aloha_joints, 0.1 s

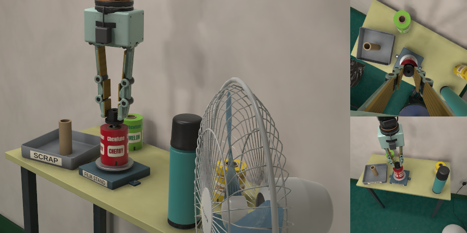R joints -33 60 84 0 36 -166, 780 493 179, 0 0 -100, 32 -95 0, 33. Torso joints 225. Camera -95 -478 590, 71 63 -31, 67 -74 3
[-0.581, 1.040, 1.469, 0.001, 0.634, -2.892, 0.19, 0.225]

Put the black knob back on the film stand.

[-0.581, 1.046, 1.469, 0.001, 0.628, -2.892, 0.17, 0.225]
